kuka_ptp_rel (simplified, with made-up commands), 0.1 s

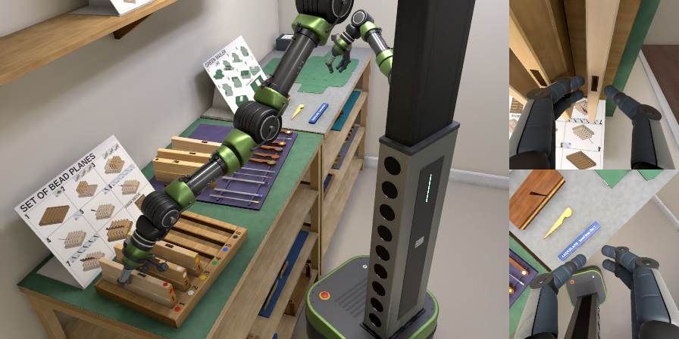R joints 18 -1 120 43 -101 91, 502 -269 219, 34 -6 -94, -18 -98 0, 22, tips 0 -20 146, 12 19 147, -12 19 147. L joints 95 40 39 11 -37 -159, 90 913 101, 40 12 -91, -39 92 -5, 28, tips 0 23 146, 12 -22 146, -12 -22 146. Torso joints 830. Base. Camera -811 1113 972, 69 -47 -55, -61 -79 -8

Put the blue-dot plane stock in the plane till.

R: GRIP(22.2)
L: PTP_REL {A1 0.00, A2 -0.23, A3 0.91, A4 -0.18, A5 -0.67, A6 0.22}
